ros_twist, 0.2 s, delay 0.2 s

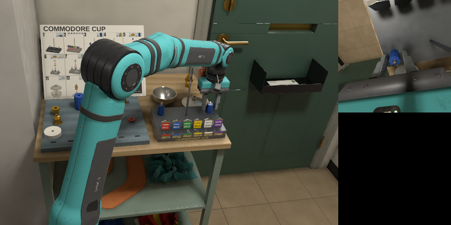R 658 -406 845, -1 0 -100, -27 96 0, 39. Camera -502 -244 1590, 82 0 -57, 5 -100 8

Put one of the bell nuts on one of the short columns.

twist: {linear: {x: -0.001, y: -0.002, z: 0.120}, angular: {x: 0.00, y: 0.00, z: 0.00}}
gripper: {position: 0.039}
